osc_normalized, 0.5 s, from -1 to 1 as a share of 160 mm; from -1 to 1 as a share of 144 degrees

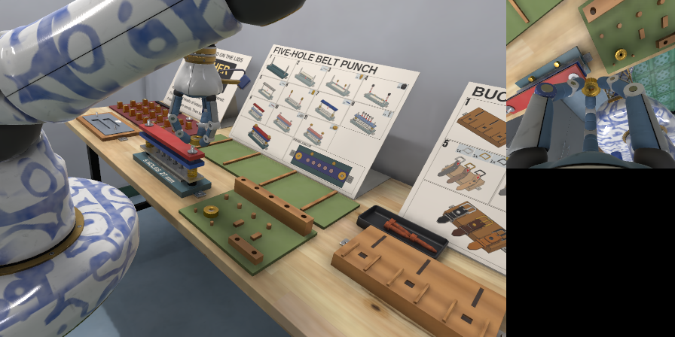R 389 55 147, -1 0 -100, -85 -53 1, 23, tips 0 -19 146, 17 10 146, -17 10 146. Base. Camera 29 -448 386, 66 61 -44, 72 -69 10

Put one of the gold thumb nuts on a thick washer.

[-0.027, 0.185, -0.034, 0.000, -0.001, 0.068, 0.89, 0.000, 0.000, 0.000, -0.003, 0.010, -0.003, 0.000, 0.000, 0.000, 0.000, 0.000, 0.000]
